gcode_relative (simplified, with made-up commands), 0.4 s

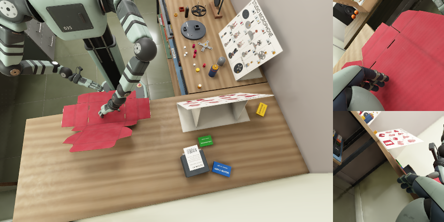R 196 -72 743, 25 39 -88, 48 74 47, 81, tips 13 -32 89, 18 111 90, 3 111 91, -10 111 88. L 419 29 820, 0 2 -100, -2 100 2, 81, tips 13 11 103, 18 -89 104, 4 -89 105, -11 -91 102. Base. Camera 830 279 1754, -36 8 -93, 19 98 2

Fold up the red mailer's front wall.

T1 G91 G1 X-0.4 Y-0.1 Z-0.1
T2 G91 G1 X-0.1 Y-0.4 Z-11.5
